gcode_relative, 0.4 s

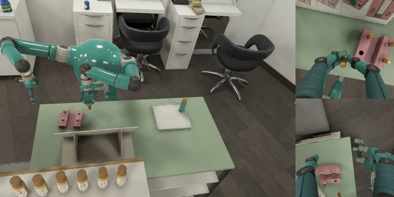R 422 -292 149, -8 6 -99, -98 -17 7, 126, tips 0 -75 145, 12 74 147, -12 74 147. L 406 31 117, 27 11 -96, 41 -91 1, 5, tips 0 12 145, 12 -5 146, -12 -15 146. Base. Camera 1370 344 1265, -69 4 -73, -9 99 13

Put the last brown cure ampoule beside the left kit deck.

T2 G91 G1 X7.3 Y-63.6 Z-15.6 A1.0 B-1.4 C-0.2 S0.0
T2 M100 (thumb) 0.0 -3.3 -1.9
T2 M100 (index) 0.0 1.8 -0.7
T2 M100 (middle) 0.0 2.9 -1.0
